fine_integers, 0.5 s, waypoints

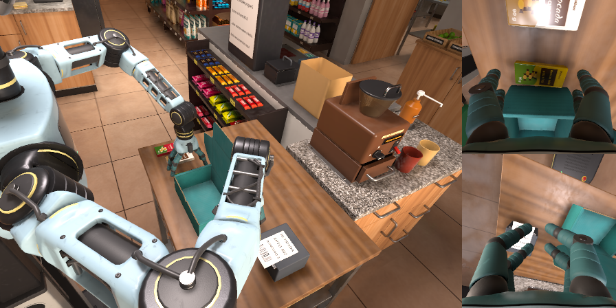R 408 -288 221, 0 0 -100, -21 98 0, 18, tips 19 -17 131, 19 17 131, -19 17 131, -19 -17 131. L 450 107 63, -1 -6 -100, 100 -6 -1, 112, tips 19 66 131, 19 -66 131, -19 -67 131, -19 66 131. Base. Camera 145 -584 792, 44 60 -66, 84 -54 6
40760,-28751,22085,3376,-31211,6,1808,1858,-1741,13109,1857,1686,13101,-1857,1688,13101,-1857,-1685,13101,45028,10653,6282,22540,21331,-791,11170,1856,6590,13091,1857,-6646,13116,-1857,-6658,13079,-1857,6627,13100,0,0,0

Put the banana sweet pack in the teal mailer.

40753,-28747,22101,3376,-31212,6,1809,1858,-1745,13061,1857,1762,13053,-1857,1763,13053,-1857,-1755,13053,45194,9439,1584,23796,19876,-630,11170,1856,6610,13064,1857,-6637,13123,-1857,-6649,13086,-1857,6618,13107,9,7,0
